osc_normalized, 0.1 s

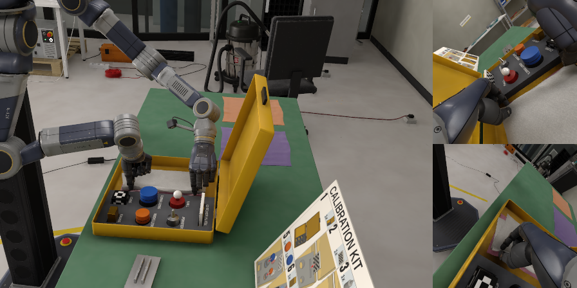R 326 -133 31, 1 -17 -98, -4 98 -17, 0, tips 15 39 124, 17 56 126, 7 44 69, -10 41 61, -21 39 57. L 516 -125 30, 1 -11 -99, -4 99 -11, 0, tips 15 -38 124, 17 -55 125, 7 -44 69, -10 -40 63, -22 -40 56. Base. Camera 630 -1126 771, -5 86 -50, 99 9 6

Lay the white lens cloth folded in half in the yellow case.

[0.000, 0.000, 0.000, 0.000, 0.000, 0.000, 0.94, 0.000, -0.007, -0.002, -0.006, 0.010, -0.005, 0.000, 0.000, 0.000, 0.001, -0.001, 0.011, 0.000, 0.000, 0.000, 0.000, 0.000, 0.000, 0.000, 0.000, 0.000, 0.95, 0.001, 0.014, 0.000, -0.002, -0.010, -0.001, -0.003, -0.001, 0.007, 0.000, 0.000, 0.000, 0.000, 0.000, 0.000, 0.000, 0.000, 0.000]
